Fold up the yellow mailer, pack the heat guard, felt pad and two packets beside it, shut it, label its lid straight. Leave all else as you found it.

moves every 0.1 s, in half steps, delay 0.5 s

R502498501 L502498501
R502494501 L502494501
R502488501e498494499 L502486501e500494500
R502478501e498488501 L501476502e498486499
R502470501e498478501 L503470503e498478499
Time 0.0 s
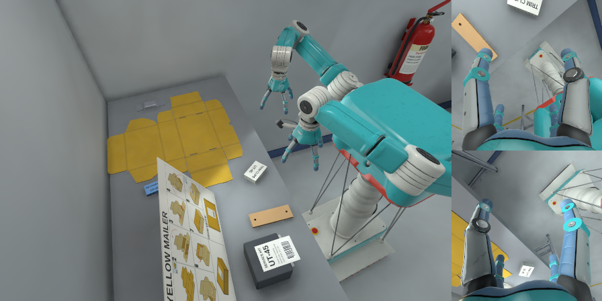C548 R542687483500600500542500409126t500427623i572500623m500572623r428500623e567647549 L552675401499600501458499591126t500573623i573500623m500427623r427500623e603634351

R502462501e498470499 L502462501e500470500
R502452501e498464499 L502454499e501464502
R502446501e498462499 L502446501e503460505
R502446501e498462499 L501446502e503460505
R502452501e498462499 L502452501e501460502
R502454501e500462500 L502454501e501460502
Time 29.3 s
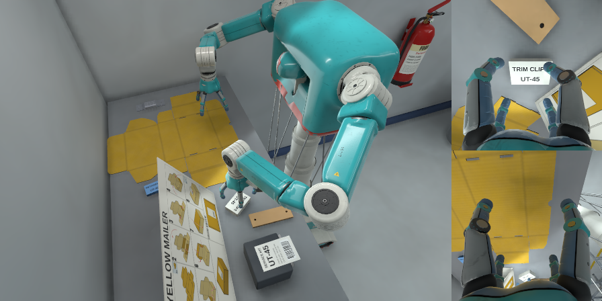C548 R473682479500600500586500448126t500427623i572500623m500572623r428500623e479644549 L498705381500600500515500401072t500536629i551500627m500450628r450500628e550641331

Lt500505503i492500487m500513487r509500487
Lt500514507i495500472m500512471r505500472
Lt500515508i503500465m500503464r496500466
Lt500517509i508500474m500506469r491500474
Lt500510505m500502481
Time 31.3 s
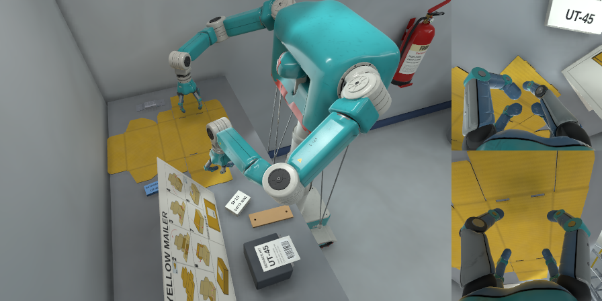C548 R446696497506600497583494444089t500446623i549500623m500549623r451500623e482641559 L481708411496600496530498405006t500500623i520500591m500480591r480500591e529650353

R455522533t500497500i512500502m500512502r488500502 L413502454499492504500
R481508515i507500501m500507501r493500501 L425502458499494504500
L452498472499496504500
L479496488
R502498501 L493498494499498502500
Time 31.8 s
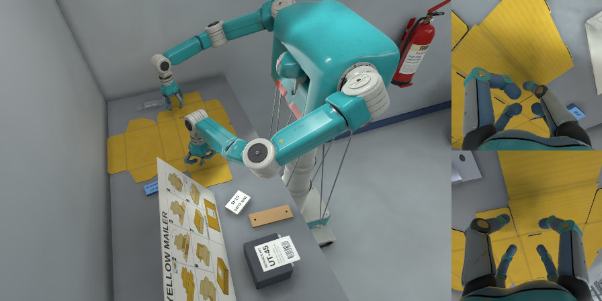C548 R424708512511599495579488440068t500456623i537500622m500537622r463500622e480643553 L459710419494600493542496410006t500500623i520500591m500480591r480500591e517649374

hold
hold
hold
hold
R502496499e497488503
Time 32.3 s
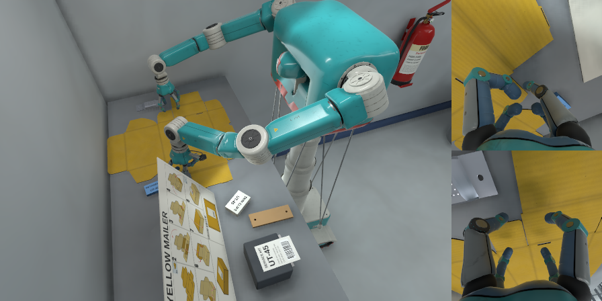C548 R419710515511599494579488440078t500454623i546500623m500546623r454500623e478642547 L445711412493599493546497411006t500500623i520500591m500480591r480500591e512644383

Re491476504
Re489472501 L502496501
R500496500e492472500
Re490472497
Re492472498
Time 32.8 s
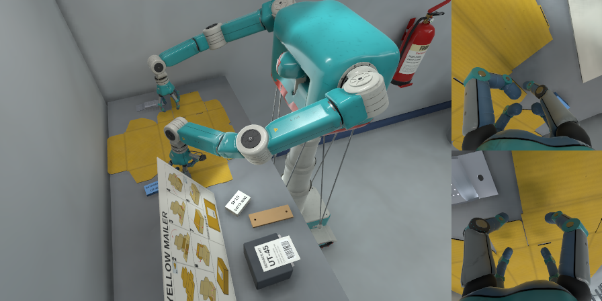C548 R419711515511599495579488440079t500454623i546500623m500546623r454500623e478643547 L445711412493599492547496412006t500500623i520500591m500480591r480500591e512644383

Re493472496
Re493472494
Re492474491
Re491474487
Re493476488
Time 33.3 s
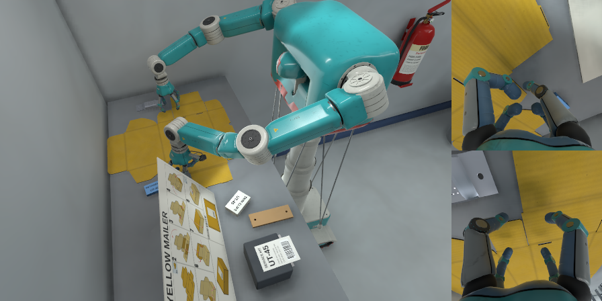C548 R419711515511599495579488440079t500454623i546500623m500546623r454500623e476636547 L445711412493599492547496412006t500500623i520500591m500480591r480500591e512644383

R501494498e494480486
Re498486491
hold
hold
hold
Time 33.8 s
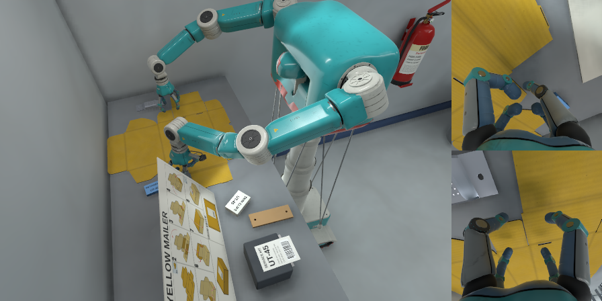C548 R419711515511599495579488439079t500454623i546500623m500546623r454500623e474628545 L445711412493599492547496412006t500500623i520500591m500480591r480500591e512644383

R506508502 L504504501
R510526503 L508520502
R512536501499502502500 L509530505
R510532501 L508530502
R508524502 L504522501500500500500
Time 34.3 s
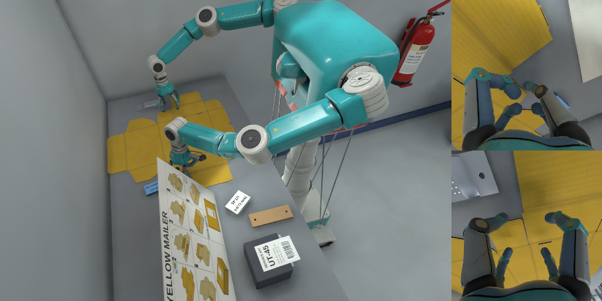C548 R419710515511599494579488440079t500454623i546500623m500546623r454500623e473625543 L445711412493599492547496412006t500500623i520500591m500480591r480500591e512644383

R506512502 L504512501
R508510500 L502506501
R508506502 L502504501
R508504502 L503504503
R507504504
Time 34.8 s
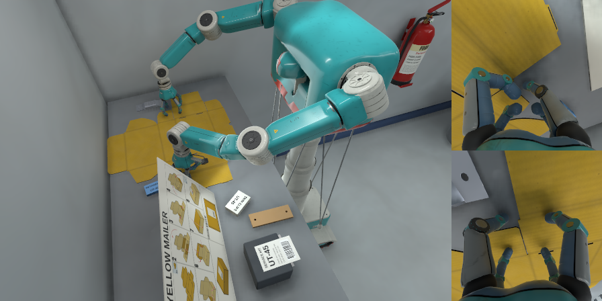C548 R421717515510599494578489439078t500455623i546500623m500546623r454500623e474629543 L446717412493599492547496412006t500500623i520500591m500480591r480500591e513647385

R509504505 L505502504t500502501
L507502504
R509502505 Lt500502502
R510502503499500496500 L506502502t500503502
R517502505 L515502504t500504503
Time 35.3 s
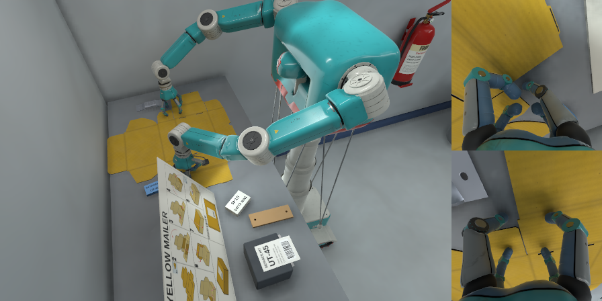C548 R421717515509599495579490439079t500453623i546500623m500546623r454500623e474629544 L447718412493599492547496412005t500499622i520500591m500480591r480500591e513647385

R537502510 L536504512
R553502517 L551504517t500505503
R559500519 L560506517501500498500
R559500519 L560506517t500506503
R557500518t500502501 L558508516
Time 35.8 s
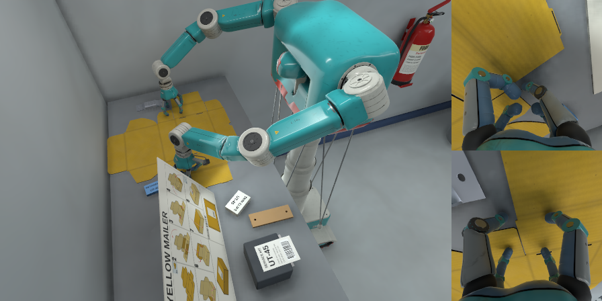C548 R422717516510599495579489439080t500453623i546500623m500546623r454500623e474628545 L447718413493599492547497412004t500498622i520500591m500480591r480500591e514648384

R557500518 L560508515t500507504
R558500516 L560506515t500508504
R558500515t500502500 L561508513t500509505
R559498511 L562508509t500509505
R559498504 L563508504t500510505
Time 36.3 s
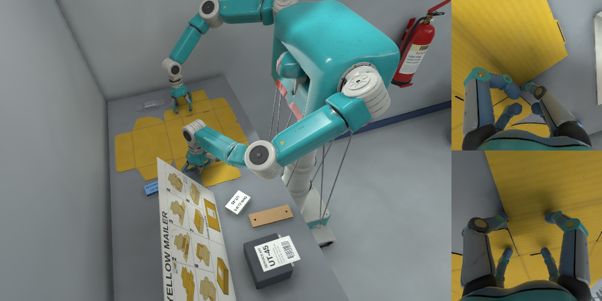C548 R435717520510599494579489439080t500453623i546500623m500546623r454500623e476622557 L460718417492599493547497412003t500497622i520500591m500480591r480500591e518652376

R557498497 L562508495
R557498491 L562508488t500511505
R556496485t500501499 L561508482
R555496480 L560508478t500512506
R552496477 L559506475
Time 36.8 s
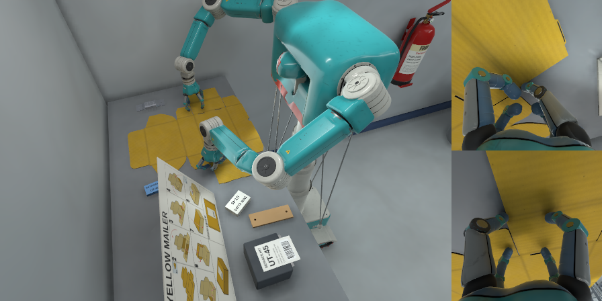C548 R449717523510599494579489439079t500454624i546500623m500546623r454500623e480617567 L474718420492599493547497412004t500497622i520500591m500480591r480500591e523656369

R552498477 L558506473
R551498475 L558506473t500512506
R551498473 L556506470
R551496473 L556506470
R549496472501500498500 L556506470
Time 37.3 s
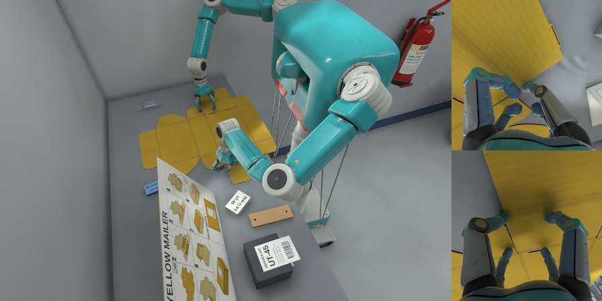C548 R464717519510599494578488439078t500454623i546500623m500546623r454500623e481614570 L488718417492599493547497412005t500498622i520500591m500480591r480500591e530659360

R549498472t500501501 L556506470
R549498472 L556506470t500511505
R548500476 L554506472
R539500480 L544506477
R524498488 L527506485
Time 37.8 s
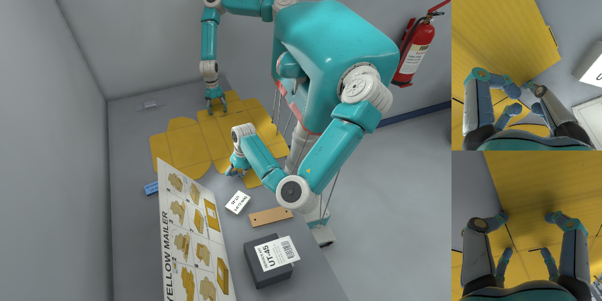C548 R477717513510599494578488439079t500454623i546500623m500546623r454500623e481614569 L501718410492599493547497412006t500500623i520500591m500480591r480500591e539660351

R512498495 L515506492
hold
hold
R504472480 L507480496
R505450460t500502499 L507456498
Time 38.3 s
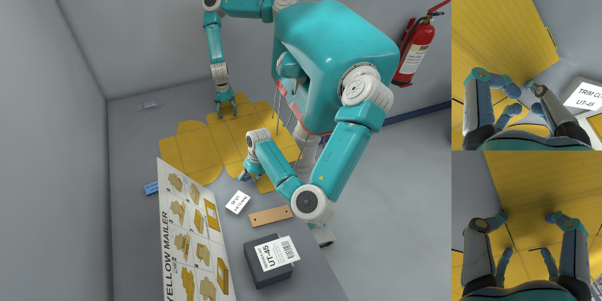C548 R488716507510599494578488439080t500453624i546500623m500546623r454500623e479617565 L513718404492599493547497412007t500501623i520500591m500480591r480500591e548660343

R506452435t500501499 L501442498t500499500
R508468421t500499500 L500444500t500492496
R508478413 L500464500t500491496
R509480411
R509480411e483502420 L502496501
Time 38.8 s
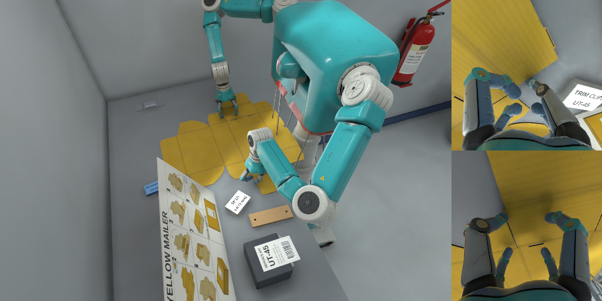C548 R489713504510599494578488439078t500454624i546500623m500546623r454500623e479616564 L514715403493599492547497412015t500508627i520500591m500480591r480500591e549659342

R508482419e488500424
R506488450
R504494485
R502496501498500499500
hold
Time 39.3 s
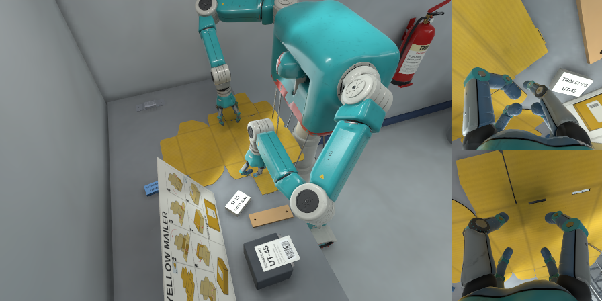C548 R491706482510599494578488439079t500454623i546500623m500546623r454500623e473615548 L514706403493599492547496412007t500501624i520500591m500480591r480500591e546655341

hold
B499500500
B492500499
B480500496
B466500493
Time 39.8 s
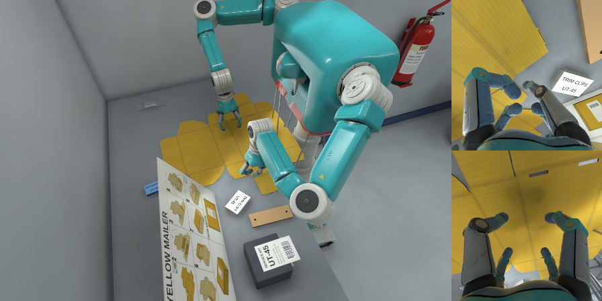C548 R491704473510599494578488439079t500454623i546500623m500546623r454500623e472615538 L514706403493599492547496412006t500500624i520500591m500480591r480500591e546655341

B454500491
B446500489
B441500486
B441500485
B444500485
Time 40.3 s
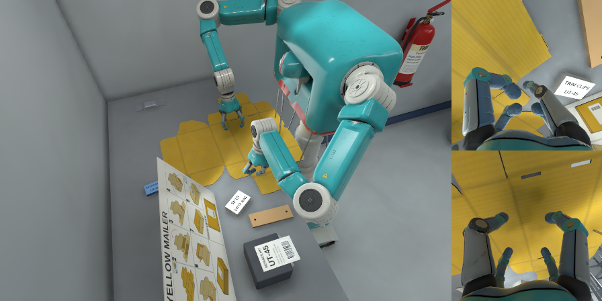C548 R496704475511599494578488439079t500454623i546500623m500546623r454500623e476615539 L518706405493599493546496411006t500500624i520500591m500480591r480500591e550655342

B451499487
B462499488
B477499488
hold
hold
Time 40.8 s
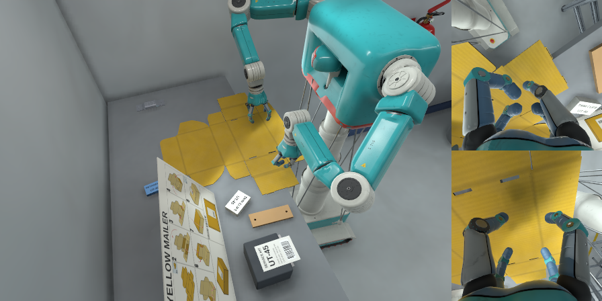C548 R526704484510599493576488436079t500454623i546500623m500546623r454500623e506615548 L546706413493599493543496410006t500500624i520500591m500480591r480500591e574655349

hold
hold
hold
hold
hold
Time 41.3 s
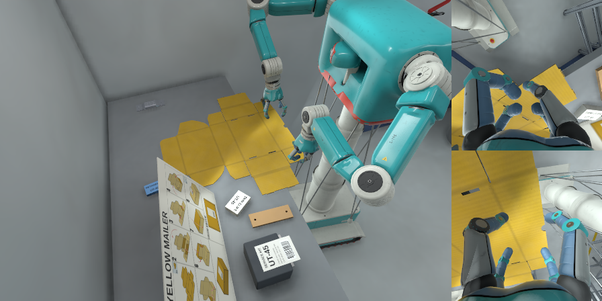C548 R540704489510599493575488434079t500454623i546500623m500546623r454500623e524615554 L558706418492599493541497409006t500500624i520500591m500480591r480500591e587655353

hold
hold
B500500500
R502492501e502506507 L502492501e500494500
R500478500e504508516 L500478500e500482500
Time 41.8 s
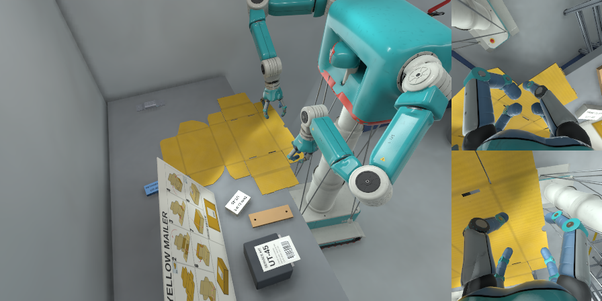C548 R540704489510599493574488434079t500454623i546500623m500546623r454500623e525615555 L558706418492599493541497409006t500500624i520500591m500480591r480500591e586655353

R501462502e507502521 L500460500e500468500
R501448502e507492519 L502448501e500458500
R502448501e506484514 L504448501e500456500
R502452501e506482510 L502452501e500458500
R502456501e506484510 L502456501e500460500
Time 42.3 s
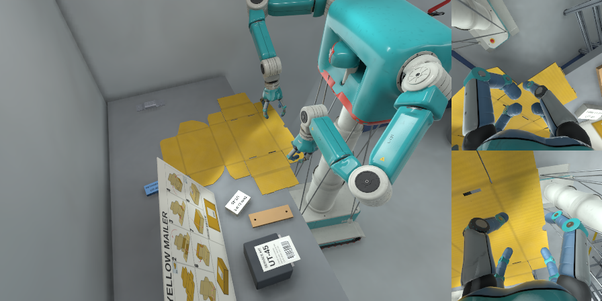C548 R540703489510599493574488434079t500454623i546500623m500546623r454500623e525616555 L558705418493599493541497409006t500500624i520500591m500480591r480500591e586655353

R502460501e506486508 L502458501e500462500
R502466501e508492509 L502466501e502464501
R502480501e509502507 L502480501e506474502
Re506508502 L502494501
hold
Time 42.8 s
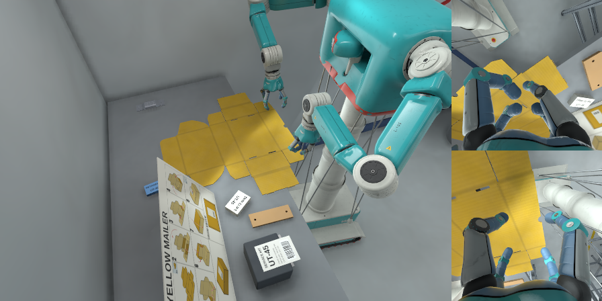C548 R540690489510599493574488434079t500454623i546500623m500546623r454500623e526613560 L558692418492599493541497409006t500500624i520500591m500480591r480500591e586644353

hold
hold
hold
Le490484497
Le477462492
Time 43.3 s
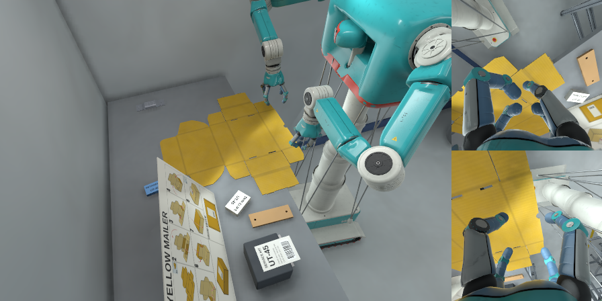C548 R540685489510599493574488434079t500454623i546500623m500546623r454500623e528612562 L558687418492599493541496409006t500500624i520500591m500480591r480500591e586637353

Le469448491
Le469446493
Le470448498
Le478460498
hold
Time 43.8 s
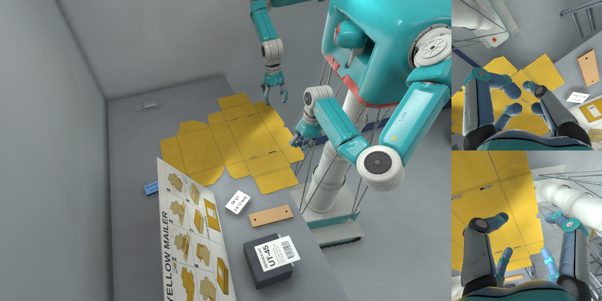C548 R540685489510599493574488434079t500454623i546500623m500546623r454500623e528612562 L558687418492599493541496409006t500500624i520500591m500480591r480500591e586636353

hold
R487508494499498502500 L515520535507484510500
R472518490501494502500 L526544570514466523500
R463522490501494502500 L532556586519458528500
R463522490501494502500 L532554584519458528500
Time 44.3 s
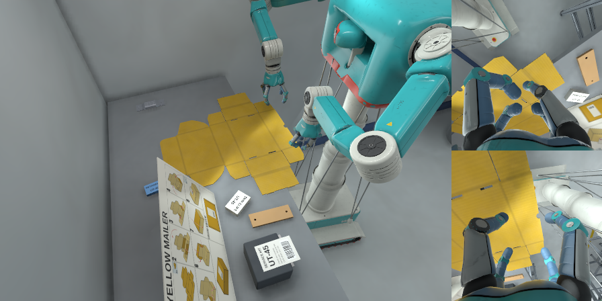C548 R540685489510599493574488434079t500454623i546500623m500546623r454500623e528612562 L558687418492599493541497409006t500500624i520500591m500480591r480500591e578623352

R466522488501494504500 L532554584519460528500
R468522489501494504500 L532554586518460530500
R466522488501494504500 L530556583517460530500e546588580
R466524488501494502500 L528560579516464525500e548574578
R466524488501494502500 L516570552512474518500e545552554
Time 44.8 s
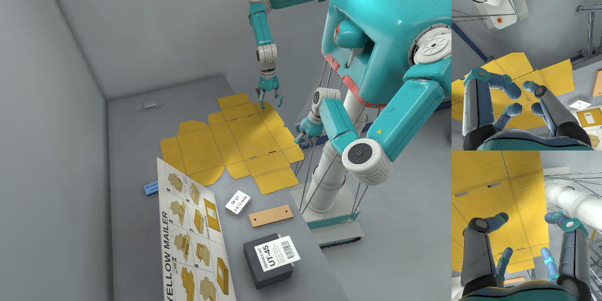C548 R534689487509599494577489437079t500454623i546500623m500546623r454500623e528613559 L562697432478597500560514421006t500500624i520500591m500480591r480500591e580636359

R466522488501494504500 L505576526507486510500e534532533
R466522488501494504500 L499552510505494505500
R466524488501492502500 L501524504
R465524490501494502500
R466522488501494504500
